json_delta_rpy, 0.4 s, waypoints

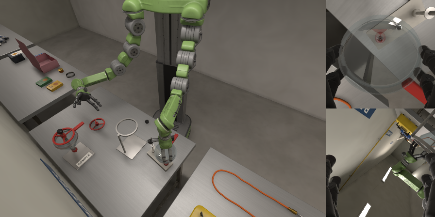R 616 -291 308, 58 82 0, -62 44 -65, 126, tips 19 -74 147, 18 74 147, -18 74 147, -18 -74 147. L 662 259 188, -1 -1 -100, -84 -54 1, 106, tips 20 61 147, 18 -60 147, -18 -60 147, -18 61 147. Base. Camera 1114 478 1073, -62 -30 -73, -40 92 -4

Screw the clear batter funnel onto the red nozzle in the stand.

{"right": {"position": {"x": 0.5, "y": 0.1, "z": -0.1}, "thumb": {"thumb_x": -0.1, "thumb_y": 0.1, "thumb_z": 0.0}, "ring": {"ring_x": 0.0, "ring_y": 0.9, "ring_z": 0.0}}, "left": {"position": {"x": -0.6, "y": -0.3, "z": -5.8}, "rotation": {"roll": 0.0, "pitch": 0.1, "yaw": -42.5}, "grip": 0.72, "thumb": {"thumb_x": -1.0, "thumb_y": -53.7, "thumb_z": -6.1}, "index": {"index_x": 0.0, "index_y": 77.1, "index_z": -23.0}, "middle": {"middle_x": 3.0, "middle_y": 78.0, "middle_z": -23.0}, "ring": {"ring_x": 0.0, "ring_y": -77.9, "ring_z": -23.1}}, "base": {"forward": 0.0, "left": -0.1, "turn_left": 0.0}}
